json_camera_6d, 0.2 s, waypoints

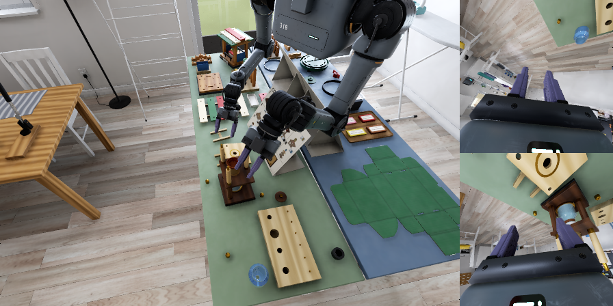R -28 -105 1088, -20 93 30, 92 29 -28, 78. L 45 49 630, -45 81 37, 81 55 -22, 34. Base. Camera 974, -3 -62 -78
{"right": {"position": [-0.028, -0.105, 1.088], "rotation": [0.346, -0.223, 0.912, 0.916, 0.292, -0.276], "gripper": 0.078}, "left": {"position": [0.045, 0.049, 0.630], "rotation": [0.382, -0.199, 0.902, 0.806, 0.549, -0.221], "gripper": 0.034}, "base": [0.000, 0.000, 0.000]}

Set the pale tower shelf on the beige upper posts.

{"right": {"position": [0.021, -0.079, 1.120], "rotation": [0.049, -0.185, 0.982, 0.994, 0.104, -0.030], "gripper": 0.078}, "left": {"position": [0.060, 0.066, 0.597], "rotation": [0.290, -0.164, 0.943, 0.824, 0.545, -0.159], "gripper": 0.034}, "base": [0.000, 0.000, 0.000]}
